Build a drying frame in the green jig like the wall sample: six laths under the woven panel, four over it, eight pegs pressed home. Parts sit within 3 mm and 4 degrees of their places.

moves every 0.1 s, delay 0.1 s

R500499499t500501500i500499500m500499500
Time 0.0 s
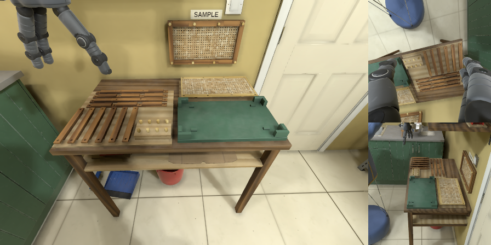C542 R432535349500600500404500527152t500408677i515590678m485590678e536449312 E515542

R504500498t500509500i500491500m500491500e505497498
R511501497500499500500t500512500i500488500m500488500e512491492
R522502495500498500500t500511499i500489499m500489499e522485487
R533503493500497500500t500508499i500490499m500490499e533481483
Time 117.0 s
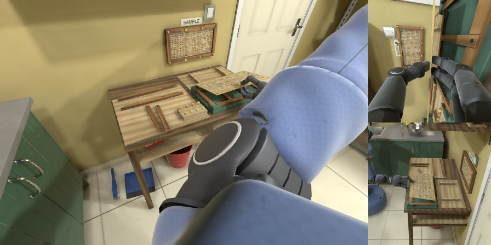C542 R585613458457515589506599486000t500492674i515512676m485512676e625494356 E437542

Rt500515493m500483492
hold
hold
hold
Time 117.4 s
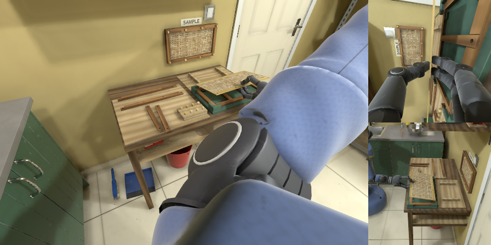C542 R585613458457515589506599487000t500492674i515511676m485512676e625494356 E437542

hold
R498499500
hold
hold
hold
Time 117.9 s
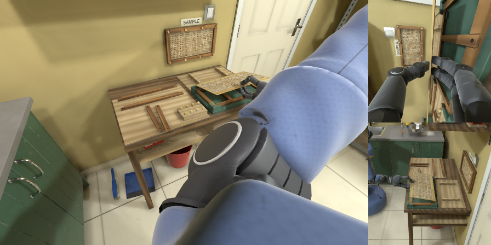C542 R585613459457515589506599487000t500492674i515511676m485512676e625495356 E437542

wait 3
R499500497498501499500
R499501496495502498500
R498499498494502498500t500515493i500482491
R497498501493501497500
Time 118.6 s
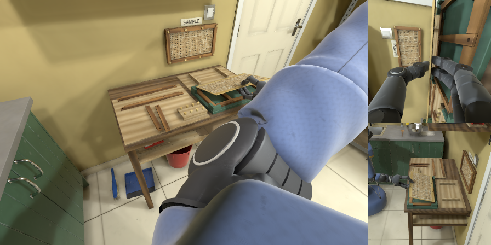C542 R585614458459521589508598481000t500492674i515511676m485512676e623490355 E437542

R497500503494500497500
R498503503495500497500
R499507502493500497500
R499508501491500496500
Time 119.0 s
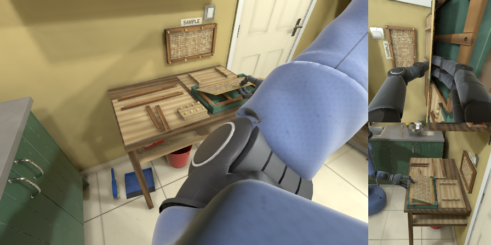C542 R584615459460529587511596473000t500492674i515511676m485512676e619485356 E437542

R498507501489500494500
R497505502487500494500
R498504501486499494500
R500505500485499493500
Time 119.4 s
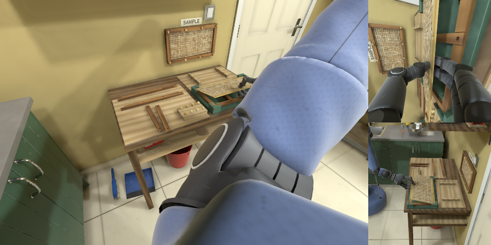C542 R584620460463549579519587455000t500492674i515511676m485512676e607473359 E437542

R500505499485500492500
R499505499486500493500t500514494i500481491m500482491
R499502499490500495500
R500500499
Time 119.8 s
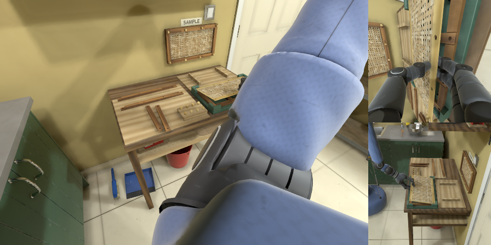C542 R584622460468565569526576440000t500493673i515512677m485513677e596464362 E437542

hold
hold
Rt500510496i500484492m500485493
Rt500503499i500494498m500495498
Rt500499500i500501500m500501500
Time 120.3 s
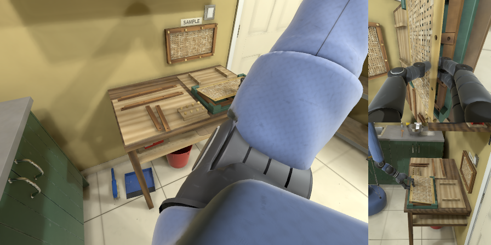C542 R584623460468566568527575440000t500492674i515513678m485514677e595464362 E437542

Rt500498500i500502500m500502500
Rt500496500i500502499m500502499
Rt500496500i500503499m500503499
Rt500485502i500510500m500510500
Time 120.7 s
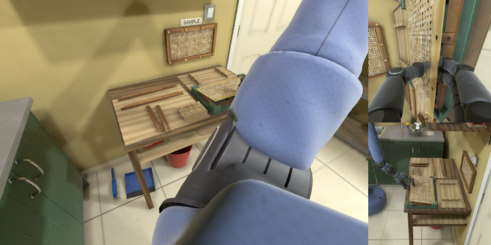C542 R584623460468566568527575439004t500489674i515516678m485517677e595464362 E437542

Rm500510501
Rt500489502
Ri500502500
Rt500498501
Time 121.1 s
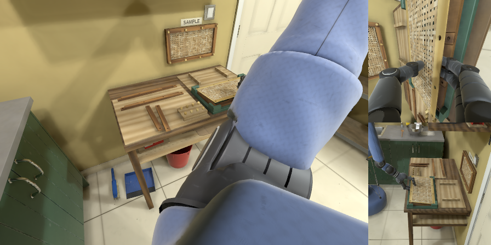C542 R584623460468566568527575439028t500475676i515526678m485526678e595464362 E437542

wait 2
R501502497500499499500
R502505494499498498500
R503504492499499498500m500499500
R504500491498500498500m500498500
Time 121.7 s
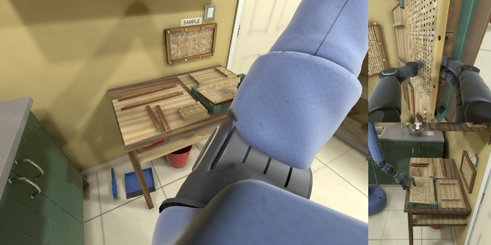C542 R585624458468568566529574439030t500474677i515526678m485527678e594464363 E437542

R504500490498500498500
R503501491498500499500
R503503493498500499500
R503504494498500499500
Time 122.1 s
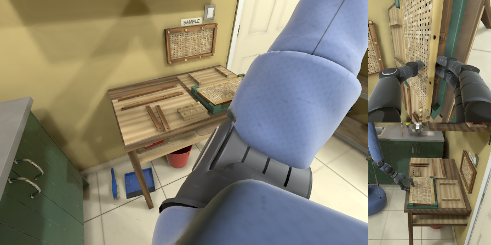C542 R587625455469570565530571437029t500474677i515526678m485525678e593463363 E437542

R503503494
R502501494
R501499496
hold
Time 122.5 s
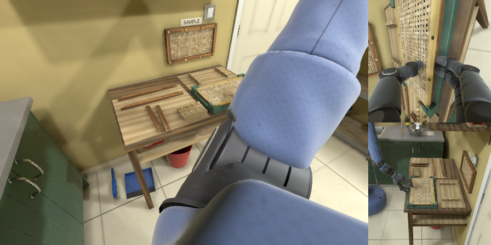C542 R588627453470571564531570436029t500474677i515526678m485525678e593463363 E437542

hold
hold
R499494499
R497487499
R489481499
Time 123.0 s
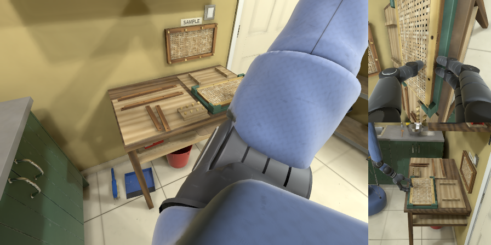C542 R588626452470571564531570436029t500474677i515526678m485525678e592461361 E437542

R481478499
R469481500498500499500
R459486501497500498500
R452493501495500498500e468488510
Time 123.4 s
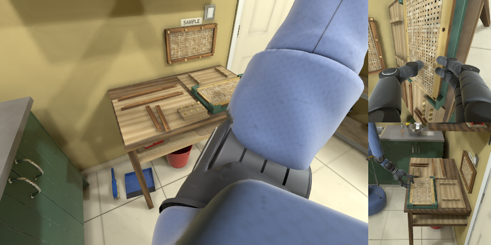C542 R577618453471572562532569435029t500474677i515526678m485525678e584453359 E437542

R450496502494500497500
R449498502492499496500
R448497501491499496500
R449497501490500496500e454491513
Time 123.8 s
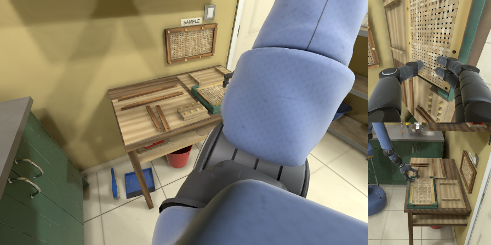C542 R556617454474580555535560429029t500474677i515526678m485525678e567447362 E437542

R449497502490500495500
R448498502489500494500e466496510
R449498502489500495500e494503507
R450497502489500495500e513511509
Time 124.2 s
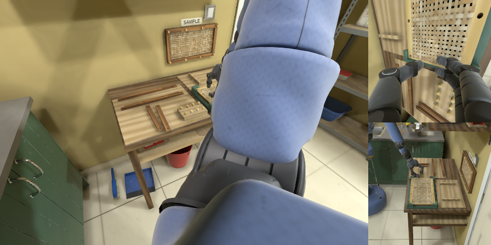C542 R534617455481589541539546420029t500474677i515526678m485525678e554444365 E437542

R449497502488500495500e518518515
R448497502488500494500e516525522
R447498502489500494500e513531529
R448497502490500495500e498529532
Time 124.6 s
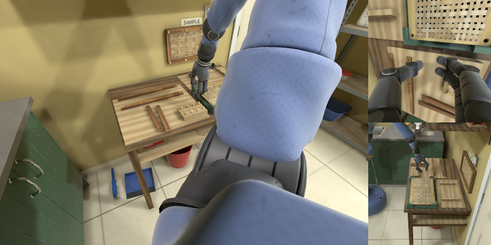C542 R514617456487595527541530414029t500474677i515526678m485525678e559449370 E437542

R448497502490500495500e474521532
R449498501490499495500e460517530
R448499501491499495500e468524531
R450499502492500496500e469525529
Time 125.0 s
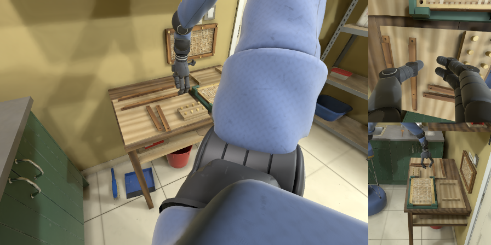C542 R489617457495599510544511411029t500474677i515526678m485525678e549460384 E437542

R451499502493500497500e460518523
R450499501495500498500e455513518
R451502500e459513515
R459510500e466516515
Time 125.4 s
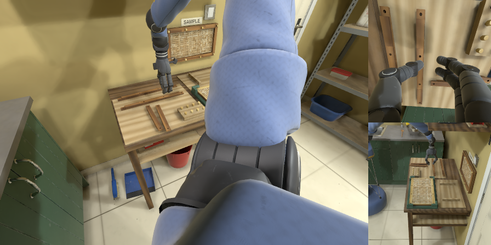C542 R470617457500600501544501410029t500474677i515526678m485525678e535464390 E437542

R469517500500500501500
R481520500
R490518500
R496512499
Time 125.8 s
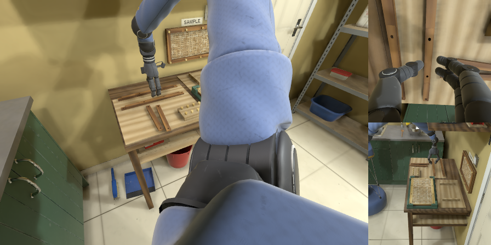C542 R456624458500600500544500410029t500474677i515526678m485525678e523470395 E437542

R499505499
hold
hold
hold
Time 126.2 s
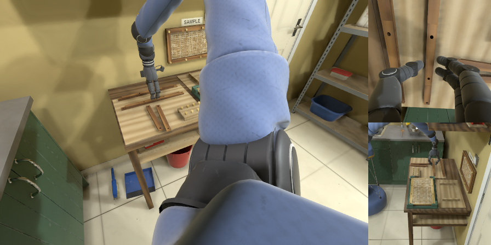C542 R455628458499600501544501410029t500474677i515526678m485525678e522472397 E437542

hold
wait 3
R502498497
hold
hold
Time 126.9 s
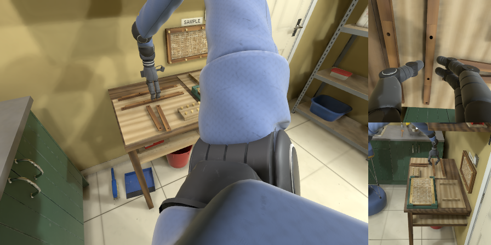C542 R455628458499600501544501410029t500474677i515526678m485525678e523472397 E437542

hold
R501505498
R502511498
R502513498
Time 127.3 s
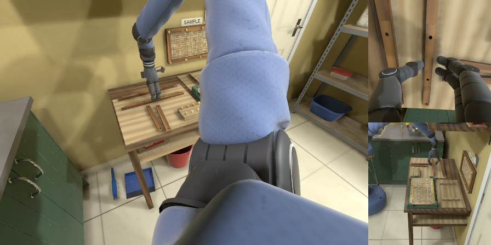C542 R455631458499600501544501410029t500474677i515526678m485525678e523474398 E437542

R501511499
R500506499
hold
hold
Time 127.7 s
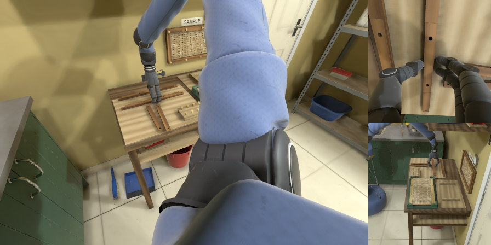C542 R455634458499600501544501410029t500474677i515526678m485525678e522476399 E437542

R501498498t500504500i500496500m500496500
Rt500505500i500495500m500495500
Rt500501500
Rt500498500i500495500m500495500
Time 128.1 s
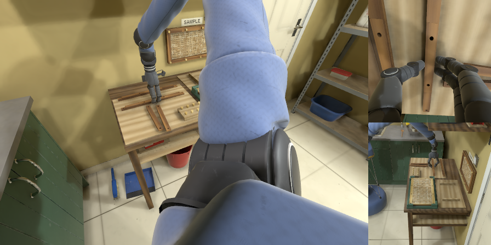C542 R456634458499600501544501410022t500477677i515522678m485522678e522476399 E437542

Rt500503499i500499499m500498499
Rt500510497i500496498m500496498
Rt500516495i500493497m500493497
R500498499t500515495i500490497m500490497
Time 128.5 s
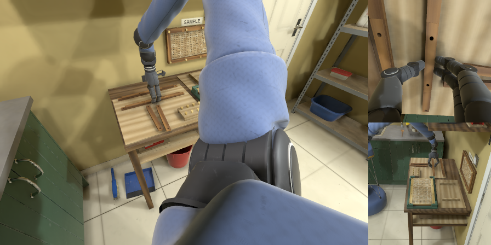C542 R456634458499600501544501410019t500479676i515521678m485521678e522476399 E437542

hold
Ri500489497m500489497
Rm500489496
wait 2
R500492499
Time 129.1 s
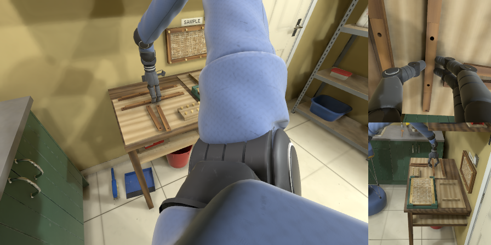C542 R456634458499600501544501410019t500479676i515521678m485520678e522476399 E437542

R501485499
R504475500
R509468501
R520469506
